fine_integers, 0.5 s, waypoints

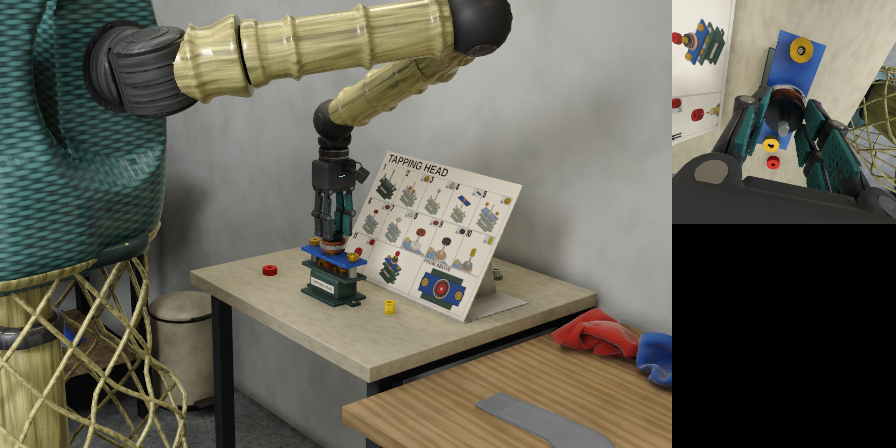R 542 -163 153, 0 0 -100, -99 15 0, 38. Base. Camera -811 -1478 708, 69 67 -28, 70 -72 1
54235,-16282,15322,20518,-23772,-5,3829,0,0,0

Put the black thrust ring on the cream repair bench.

55253,-14385,23171,20521,-23766,0,0,3,0,2
